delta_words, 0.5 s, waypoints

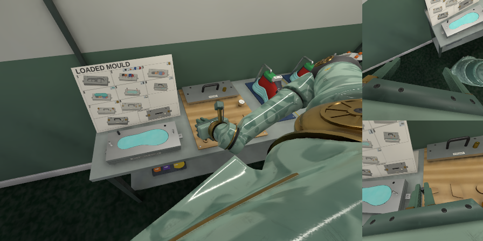R 81 482 374, -32 58 75, 92 0 39, 9. L -449 190 -16, -15 83 54, 88 36 -30, 110. Base. Head -37 52. Camera 589, 0 79 62, 100 0 0

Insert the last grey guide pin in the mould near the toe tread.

R left 139 down 4 away 29 tipaway 0 close 9 L right 0 tipaway 0 B500500500
